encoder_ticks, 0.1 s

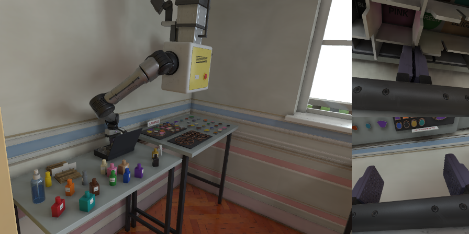R joints 120 74 -84 140 -57 105 -109, 281 -300 1442, 0 0 -100, 0 100 0, 94. L joints 40 38 -84 90 49 -66 55, 417 209 883, 0 0 -100, 6 100 0, 2. Torso joints 586. Base. Camera -643 1210 1476, 48 -84 -26, -85 -52 7
3416,2886,1090,3639,1399,3242,809,94,2508,2485,1089,3070,2610,1298,2676,2,586,0,0,2048

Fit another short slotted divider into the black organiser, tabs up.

3416,2886,1090,3639,1399,3242,809,94,2508,2485,1089,3070,2610,1298,2676,14,586,0,0,2048
